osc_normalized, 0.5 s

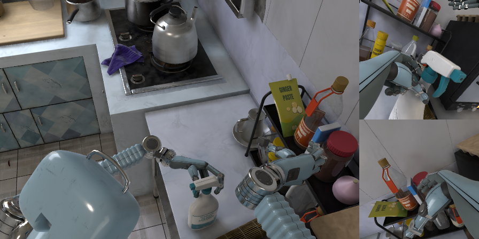R 499 -351 506, 78 46 -43, 43 -89 -16, 108, tips 16 23 126, 25 155 127, 7 155 127, -11 156 122, -28 156 103. L 460 -153 207, -75 -49 -44, -53 84 -3, 54, tips 16 -53 128, 25 -123 127, 6 -123 128, -9 -63 72, -21 -61 63. Camera -143 -274 1236, 63 23 -74, 37 -93 2

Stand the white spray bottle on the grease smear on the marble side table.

[0.000, 0.000, 0.000, 0.000, 0.000, 0.000, -1.00, 0.000, 0.000, 0.000, 0.000, 0.000, 0.000, 0.000, 0.000, 0.000, 0.000, 0.000, 0.000, 0.000, 0.000, 0.000, 0.006, -0.002, -0.002, 0.000, 0.000, 0.000, 0.34, 0.000, -0.038, -0.006, 0.000, 0.049, 0.001, 0.006, 0.049, 0.000, 0.000, 0.000, 0.000, 0.000, 0.000, 0.000]
